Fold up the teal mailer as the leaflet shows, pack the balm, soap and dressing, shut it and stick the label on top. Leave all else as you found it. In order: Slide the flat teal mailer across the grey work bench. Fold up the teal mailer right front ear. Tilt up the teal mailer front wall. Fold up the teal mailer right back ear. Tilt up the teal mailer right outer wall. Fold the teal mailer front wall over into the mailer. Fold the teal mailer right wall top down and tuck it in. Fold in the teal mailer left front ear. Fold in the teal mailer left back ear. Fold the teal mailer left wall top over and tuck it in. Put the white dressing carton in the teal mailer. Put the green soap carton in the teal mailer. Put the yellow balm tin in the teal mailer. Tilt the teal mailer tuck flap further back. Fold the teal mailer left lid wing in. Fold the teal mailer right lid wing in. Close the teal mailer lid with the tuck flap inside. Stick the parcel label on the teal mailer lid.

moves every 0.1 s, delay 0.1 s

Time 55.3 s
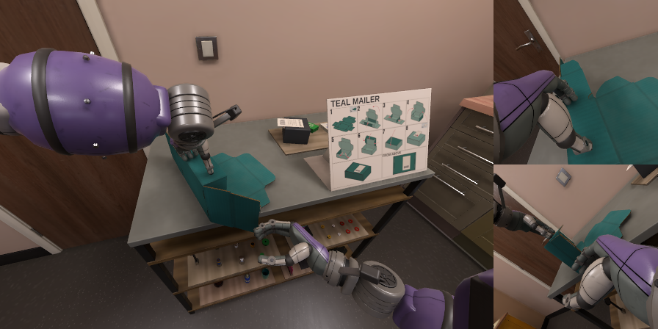C539 R501600301401510494494500600046t515517625i521577626m504578625r487578622e603585230 L466578348511598514564504424072t515497624i521410625m504409625r488408622e416513282 E486540

R489500497
Lm498498501
Lt501497501
hold
Lt501497501
hold
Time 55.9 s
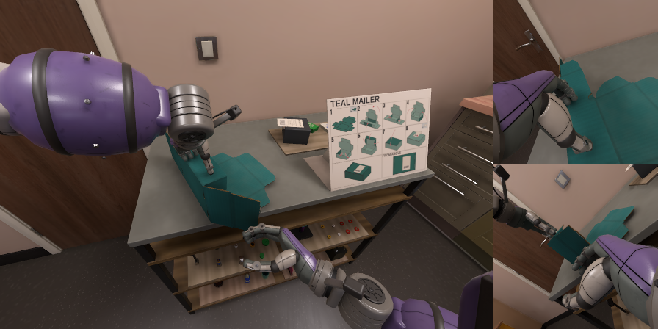C539 R498600300401511497497500600046t515517625i521577626m504578625r487578622e602585230 L466578348511598514564504423072t515496625i521410625m504409625r488408622e416513282 E486540

R500501501
hold
R499501501
Lm499498501
Lt501498500
R500501505
R499501516500498500500 L499512500
R499500528500496500500 L499513500
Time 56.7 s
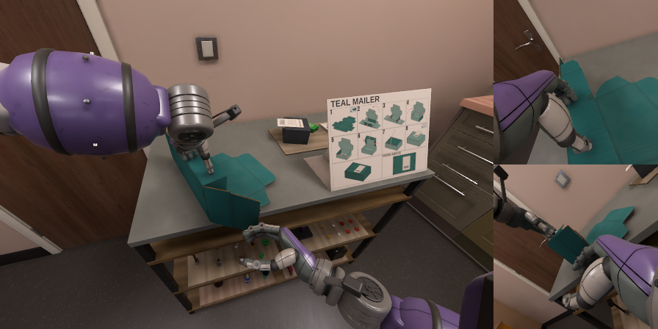C539 R498600303401511496496500600046t515517625i521577626m504578625r487578622e602586233 L466578349511598514564504423072t515497625i521410625m504409625r488408622e416513282 E486540

R499500534499495500500
R499501536499495500500
R500501538500493500500 L499514500t501498500
R500500538500492500500
R500500538500491499500e493496539
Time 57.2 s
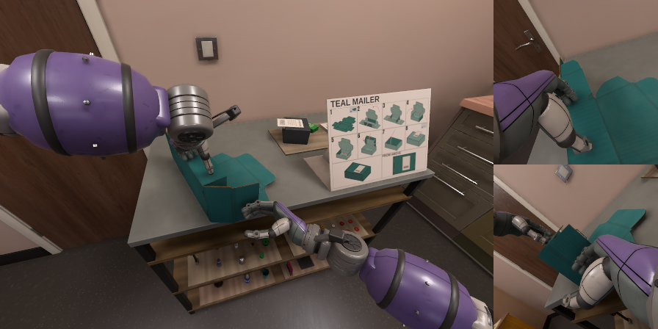C539 R498600321402510484484500599045t515517625i521577626m504577625r487578622e600586253 L466578349511598514564504424072t515496624i521410625m504409625r488408622e415513282 E486540

R499500539500490499500e490496540 Lm499498501
R495500539500490500500e484500538 Lt497504500m500502501
R491500538500490500500m499504501 Lt495508500m501505501
R488501533500492500500m500507501 Lt494512500m502506501
R488501526500494500500m500509502 Lt494515500m502506501
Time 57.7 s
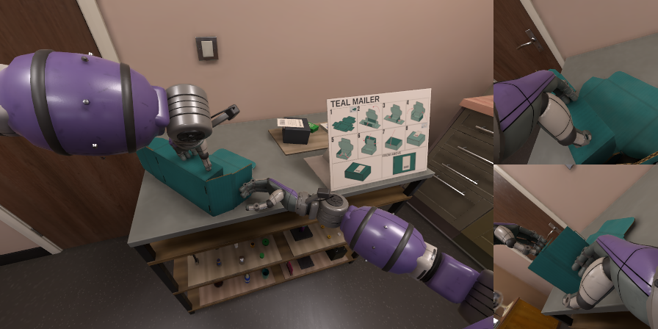C539 R496600339406510469468500595043t515516625i521577626m504571624r487578622e592586272 L465578349511598514565504424063t516487624i521410625m503407626r488408622e415513282 E486540

R492501514m500511502 Lt496517499m502504500
Rm500510501 Lt498513499
L502513499t499511499m500500499
R499501500 Lm500499499
Lt500506500
